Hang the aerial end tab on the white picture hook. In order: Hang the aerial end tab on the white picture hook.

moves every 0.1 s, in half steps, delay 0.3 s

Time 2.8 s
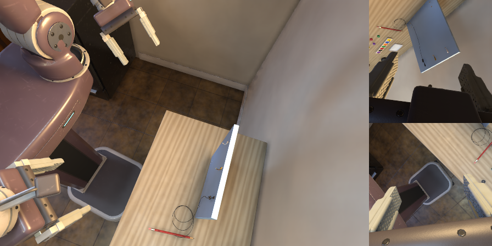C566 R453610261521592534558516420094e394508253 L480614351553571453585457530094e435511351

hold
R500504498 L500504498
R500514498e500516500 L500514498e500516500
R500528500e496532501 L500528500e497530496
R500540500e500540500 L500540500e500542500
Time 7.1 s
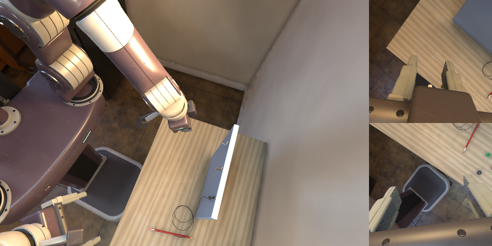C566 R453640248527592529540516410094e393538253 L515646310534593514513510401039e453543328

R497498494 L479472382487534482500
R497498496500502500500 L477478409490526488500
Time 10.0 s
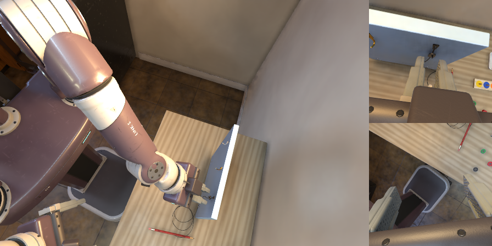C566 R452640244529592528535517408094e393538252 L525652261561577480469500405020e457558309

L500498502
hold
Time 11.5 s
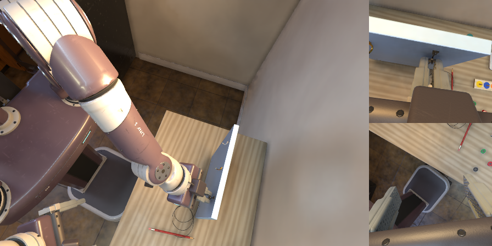C566 R452640244529592528535517408094e393538252 L526652260558579481469500405009e459558308

L496498503505500517500
L494496503506500519500
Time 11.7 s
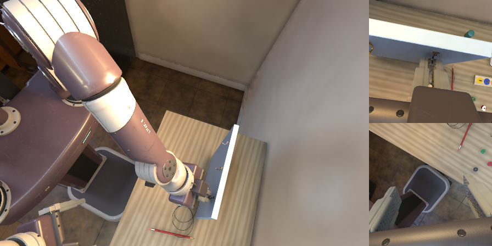C566 R452640244529592528535517408094e393538252 L526652261554583483469500405009e461556307

L494496503506500521500
L494496503506502523500
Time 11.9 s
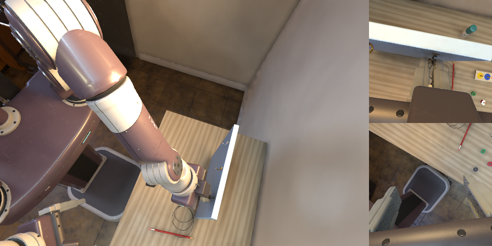C566 R452640244529592528535517408094e393538252 L526652261548586484469500405009e463555306

L494496503509502525500
L492496501509500525500
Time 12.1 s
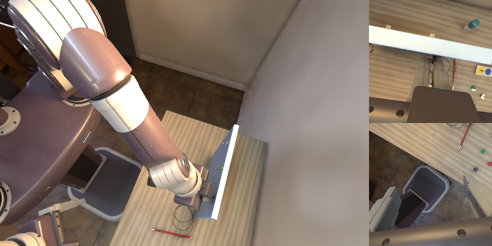C566 R452640244529592528535517408094e393538252 L526652261541590487469500405009e464554306

L492494501506500523500
L494494503506500521500
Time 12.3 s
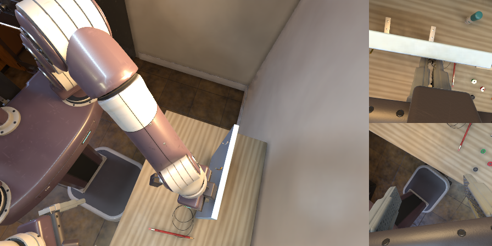C566 R452640244529592528535517408094e393538252 L525651261533594489468500405009e466555305

L492492503505500515500
L492492503503502508500
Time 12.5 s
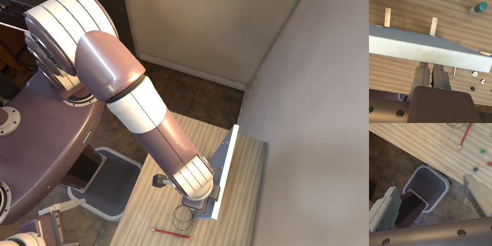C566 R452640244529592528535517408094e393538252 L525651261524597492468500405009e468556305

L492490503500500502500
L491490506
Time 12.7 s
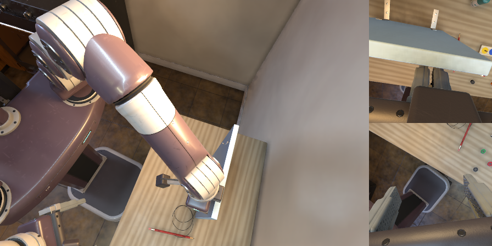C566 R452640244529592528535517408094e393538253 L524650261516599494468500405009e470557304

L491492508
L492494514
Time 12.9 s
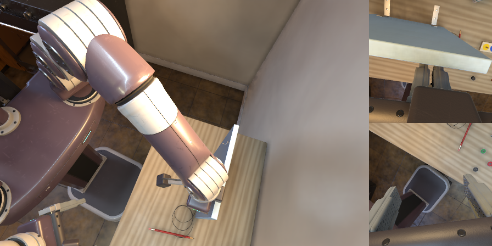C566 R452640244529592528535517408094e393538253 L524650261514599495468500405009e471558304

L497496527500500498500
L502496542499500496500
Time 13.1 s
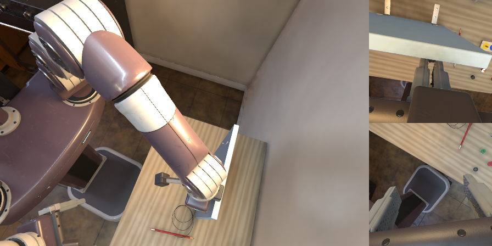C566 R452640244529592528535517408094e393538253 L523649262514599495468500405009e470557304

L509496561499500494500
L516498576499500494500
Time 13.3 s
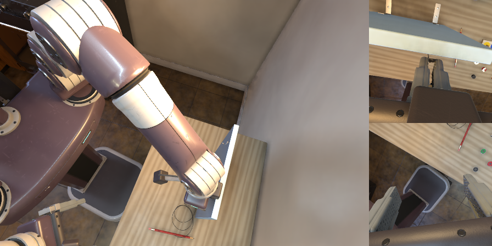C566 R452640244529592528535517408094e393538252 L522648264514599495468500405009e469556305

L521498584
L524498587
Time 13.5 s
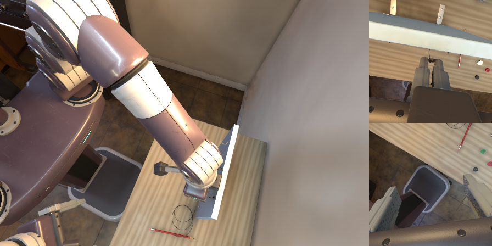C566 R452640244529592528535517408094e393538252 L523648269516598494468500405009e468554308

L527498584
L526498577502500502500
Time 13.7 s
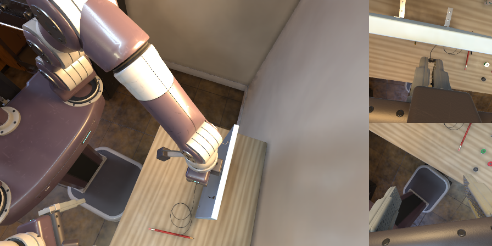C566 R452640244529592528535517408094e393538252 L525648278518598493468499405009e468552313

L523498561503500504500
L522498543503500504500
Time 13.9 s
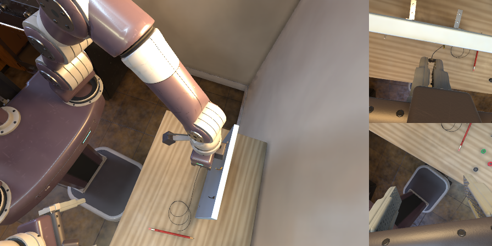C566 R452640245529592528535517408094e393538252 L528648287518598493468499405009e469551317

L517500525503500504500
L512500512503500504500
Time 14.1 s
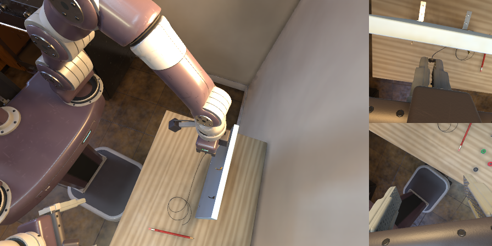C566 R452640245529592528535517408094e393538252 L531648295517598494468500405009e470550321

L507498503
L504500499
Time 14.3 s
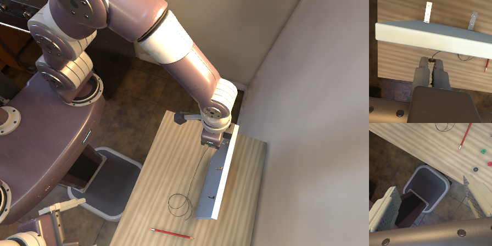C566 R452640245529592528535517408094e393538252 L534648299515599494468500405009e472551323

hold
hold
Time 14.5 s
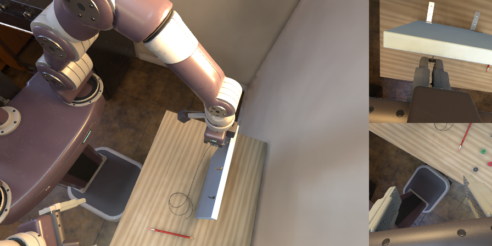C566 R452640245529592528535517408094e393538252 L535648300514599495468500405009e473552323

hold
hold
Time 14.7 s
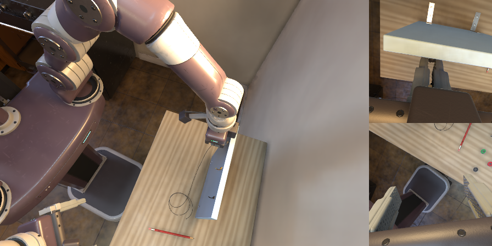C566 R452640245529592528535517408094e393538252 L536649300514599495468500405009e474552323

hold
L496496499
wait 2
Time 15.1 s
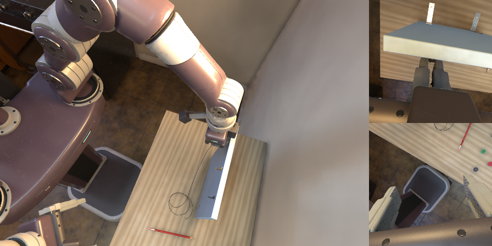C566 R452640245529592528535517408094e393538252 L536649300514599495468500405009e474552323

hold
L500500500
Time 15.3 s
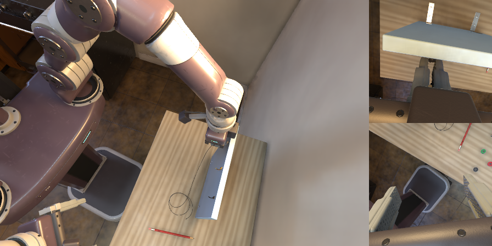C566 R452640245529592528535517408094e393538252 L535648300514599495468500405009e474552323

L502502502498498502500
L504504501
L502504502500500500500
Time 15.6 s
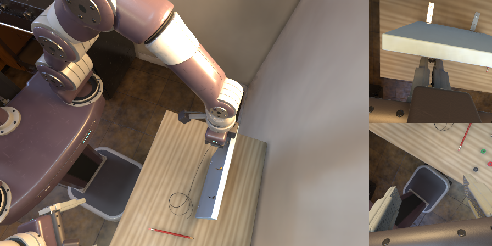C566 R452640245529592528535517408094e393538252 L535648300514599495468500405009e474552323

L502502500500500498500
L502502500499500496500
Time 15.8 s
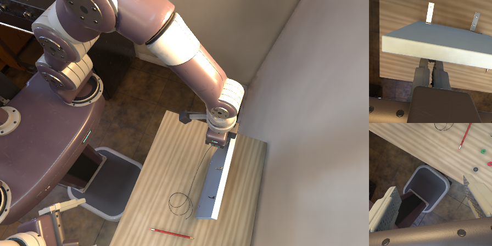C566 R452640245529592528535517408094e393538252 L536649300513599495468500405009e475553323

L502504500497500492500
L502504500495500485500
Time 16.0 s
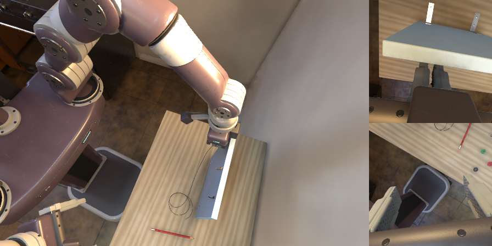C566 R452640245529592528535517408094e393538252 L536649300513599495468499405009e475553323

L504504499494500477500
L504504497491500471500
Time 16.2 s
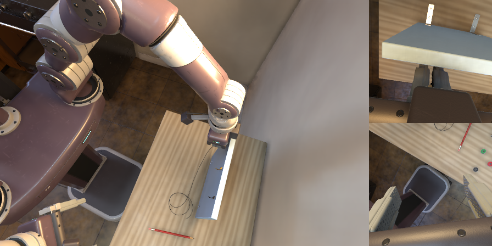C566 R452640245529592528535517408094e393538252 L537650300514599495468500405009e475553323

L502502498491500471500
L500502500491500473500
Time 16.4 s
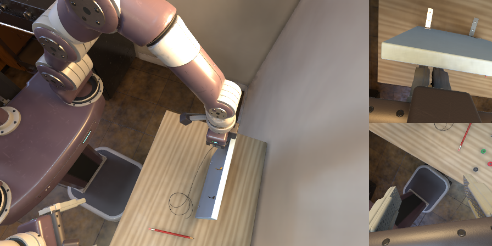C566 R452640245529592528535517408094e393538252 L537650299517598493468499405009e474553323

L502502502492500477500
L502500502495500483500
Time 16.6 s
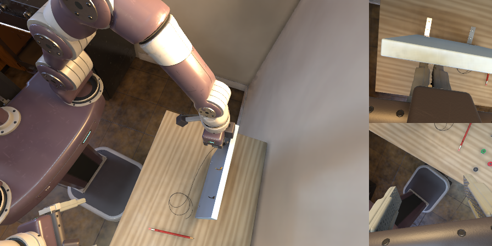C566 R452640245529592528535517408094e393538252 L538651299530595490468500405009e472551324

L500500500496500489500
hold
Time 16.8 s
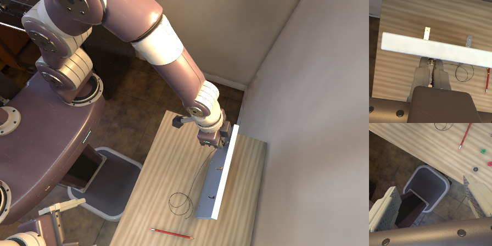C566 R452640245529592528535517408094e393538252 L539652299540591487468500405009e470550324

L498498500
hold
